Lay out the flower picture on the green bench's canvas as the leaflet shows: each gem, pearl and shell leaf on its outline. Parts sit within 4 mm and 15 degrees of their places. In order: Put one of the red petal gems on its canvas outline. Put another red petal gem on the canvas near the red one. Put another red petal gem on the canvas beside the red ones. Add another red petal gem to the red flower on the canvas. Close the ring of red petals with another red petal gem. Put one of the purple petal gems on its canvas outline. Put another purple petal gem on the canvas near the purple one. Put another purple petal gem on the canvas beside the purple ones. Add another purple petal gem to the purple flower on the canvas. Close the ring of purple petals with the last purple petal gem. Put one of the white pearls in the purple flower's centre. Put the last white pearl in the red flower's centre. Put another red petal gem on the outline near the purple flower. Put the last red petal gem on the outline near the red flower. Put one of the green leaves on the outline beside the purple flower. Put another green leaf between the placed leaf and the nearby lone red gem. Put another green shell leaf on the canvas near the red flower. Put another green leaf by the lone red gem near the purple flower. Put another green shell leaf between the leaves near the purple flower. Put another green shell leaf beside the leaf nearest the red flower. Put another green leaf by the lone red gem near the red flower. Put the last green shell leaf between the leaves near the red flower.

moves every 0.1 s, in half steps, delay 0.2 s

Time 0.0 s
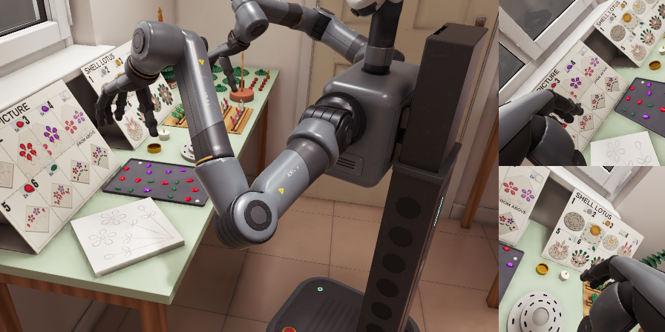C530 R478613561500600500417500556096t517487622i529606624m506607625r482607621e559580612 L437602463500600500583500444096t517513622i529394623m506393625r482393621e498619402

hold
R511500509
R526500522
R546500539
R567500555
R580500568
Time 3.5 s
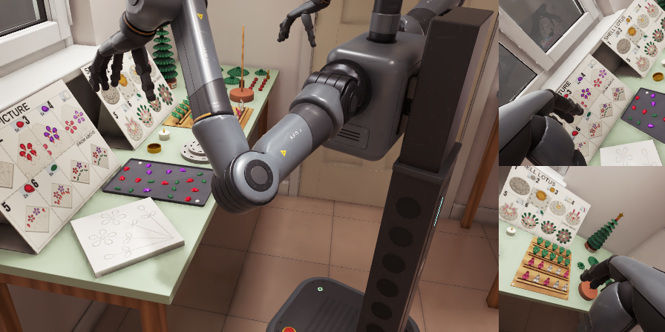C530 R541592616499600500417500556096t517487622i529606623m506607625r482607621e650547593 L437582463500600500583500444096t517513622i529394623m506393625r482393621e497599402

hold
hold
hold
hold
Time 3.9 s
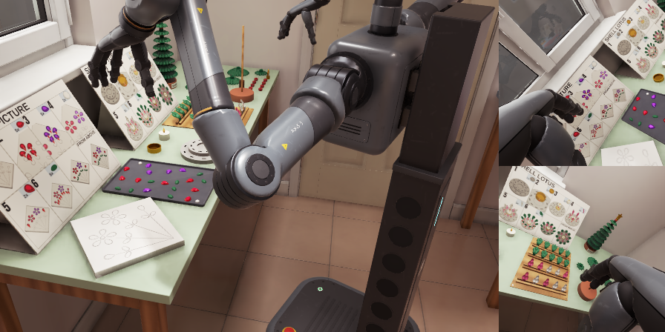C530 R541591616499600500417500556096t517487622i529606623m506607625r482607621e650544593 L437580463500600500583500444096t517513622i529394623m506393625r482393621e498597402

Lm500508500r500502501
Lm500530495r502525501
Li500501500m500553475r505554485
Lm500552455r505559459
Lm500531458r502539447
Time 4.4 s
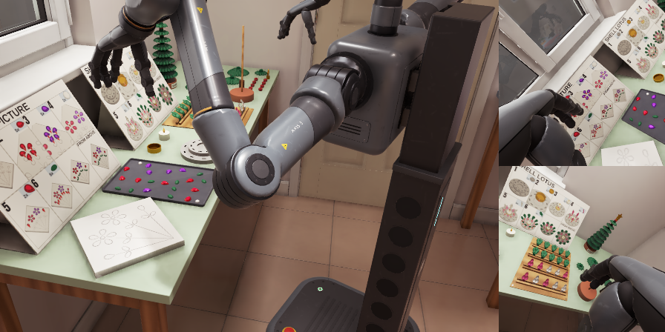C530 R541591616499600500417500556096t517487622i529606623m506607625r482607621e650544593 L437580463500600500583500444092t517513622i529394624m506414622r483409623e498597402

Lm500510475
hold
Lm500500497r500500495
L502502501t500497501i499508501m500500499
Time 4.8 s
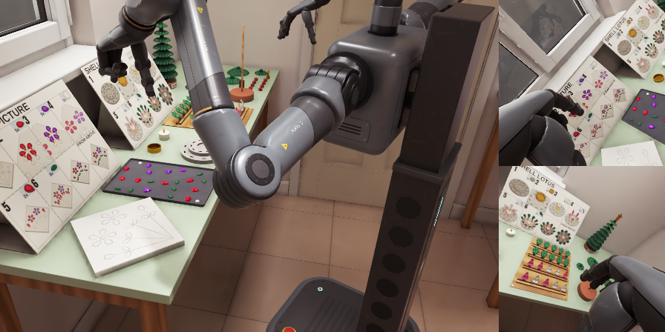C530 R541591616499600500417500556096t517487622i529606623m506607625r482607621e650544593 L437580463500600500583500444071t517513622i529395624m506456577r487460570e498597402

L505512508500502500500t500492502i499514502e511494490
L507524519t500488502i499516498e521494483
L512538529501504498500t500489501i499513493e515504491
L514548538t500490497i499512486e512516496
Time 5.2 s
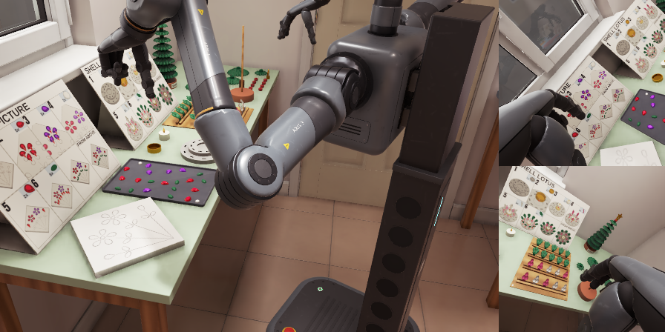C530 R541591616499600500417500556096t517487622i529606623m506607625r482607621e650544593 L437582464500600500583500444060t517508623i528406625m506456575r487460567e499597402

L515556543503504499500t500490492i499511487e513520499
L516558546503504499500t500489487i499510492
L517560547503504499500t500489486i499510497
L517560547501504498500t500490491i499506499
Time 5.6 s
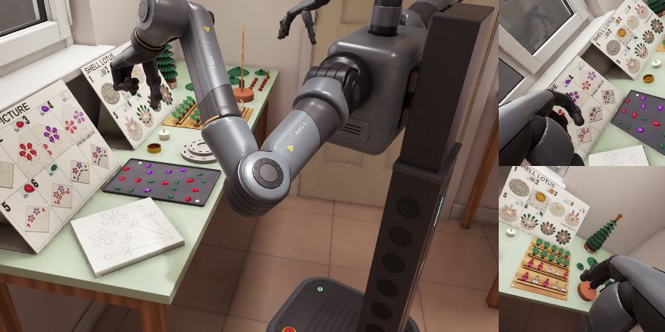C530 R541591616499600500417500556096t517487622i529606623m506607625r482607621e650544593 L440593473501600501581500441036t517493619i527423611m506456575r487460567e502599400

L517560547501504498500t500490496i499506500
L517560547503504499500t500490499i500505500
L517560547503504499500t500497499i500502499
L517560547503504499500t501494498i500508496m500500497r500500498
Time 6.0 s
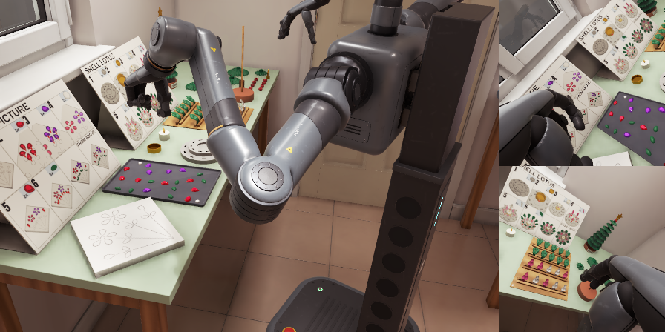C530 R541591616499600500417500556096t517487622i529606623m506607625r482607621e650544593 L444606483502600502579500439019t517480608i526432609m506456575r487460567e504601400

L517560547502504501500t500500499i500501500m500501500r500501500e498512506
L517558544500504500500t500498500m500500501r500500501e493514510
L516558546501504498500i500500501m500500501r500500501e491512511
L517560547503506499500t500493498i499507497m500500498r500499498
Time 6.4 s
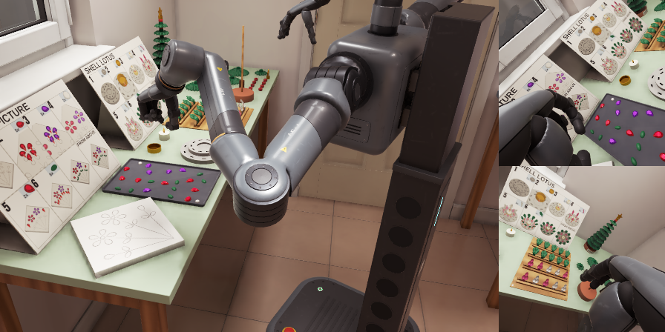C530 R541591616499600500417500556096t517487622i529606623m506607625r482607621e650544593 L448619493502600503577500437011t518475607i525437608m506457574r487460566e504603401

L517560547t500498500i500499500m500499500r500500499
L517560547503504499500m500500501r500500501
L516560546503504499500r500500501
L516560546503504499500t500501501
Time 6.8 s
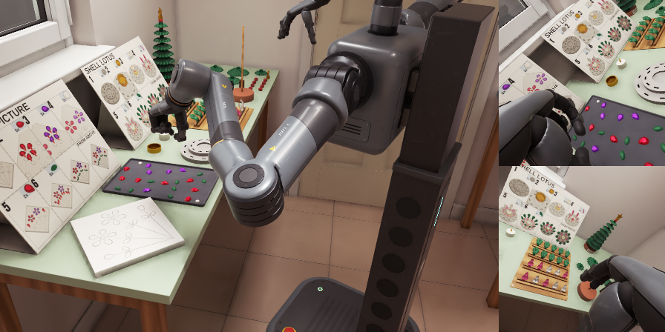C530 R541591616499600500417500556096t517487622i529606623m506607625r482607621e650544593 L451632504503600503575500434007t517471606i525438608m506456574r487460566e501605403

L516560549503504499500
L517558547503504499500
L515556543501504498500
L513550539501504498500
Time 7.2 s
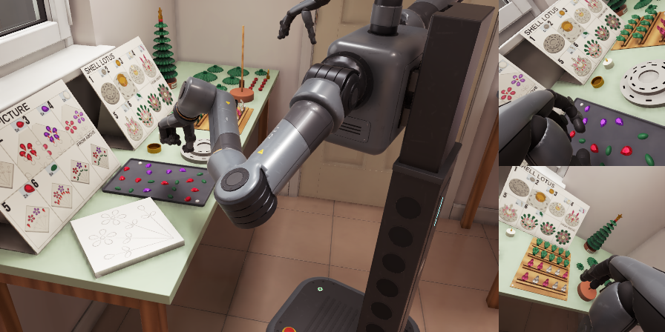C530 R541591616499600500417500556096t517487622i529606623m506607625r482607621e650544593 L455646514504600504573500432010t517472608i526435609m506456575r487459567e498610408

L511540531503504499500
L508528522
L503512509
hold
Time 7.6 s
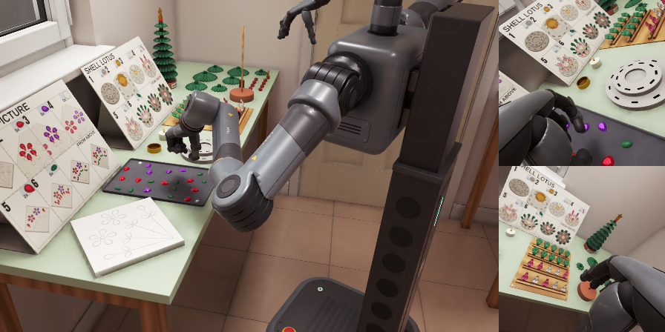C530 R541591616499600500417500556096t517487622i529606623m506607625r482607621e650544593 L458656522505600505571500429010t517472608i526435609m506456575r487459566e497618415

hold
L500500500
L500506500
L499530497
L499554494
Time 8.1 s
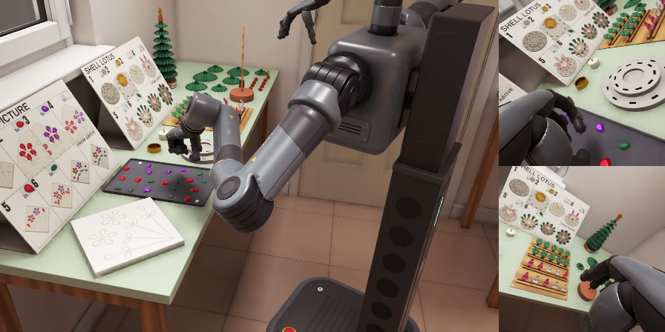C530 R541591616499600500417500556096t517487622i529606623m506607625r482607621e650544593 L458656523505600505571500429010t517472608i526435609m506456575r487459566e497619416

L497566493
R500500500 L496560495
L499536497
hold
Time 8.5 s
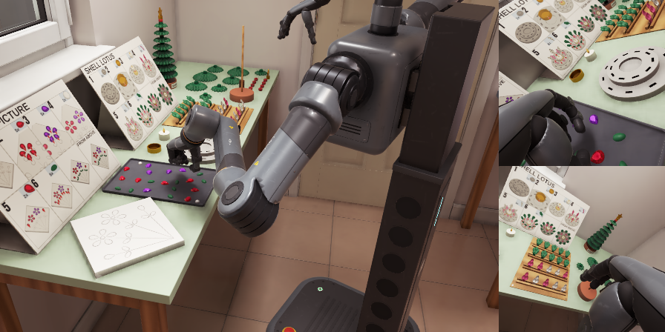C530 R541591616499600500417500556096t517487622i529606623m506607625r482607621e650544593 L457666522505600505571500429010t517472608i526435609m506456575r487459566e500622416

hold
L501502498
L501516498500498500500
L503530499500494500500
